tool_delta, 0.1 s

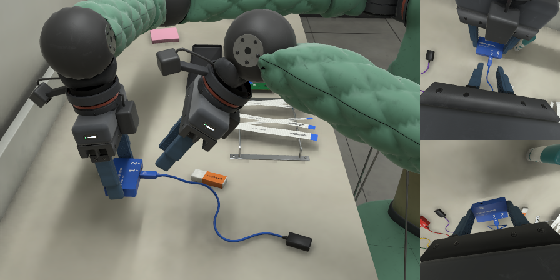R -133 453 537, 14 99 -1, 5 0 100, 69. L -62 418 539, -59 81 3, 5 0 100, 30. Camera 560, 0 59 81, 100 0 0

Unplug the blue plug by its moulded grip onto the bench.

R500500500500500500490 L500500504
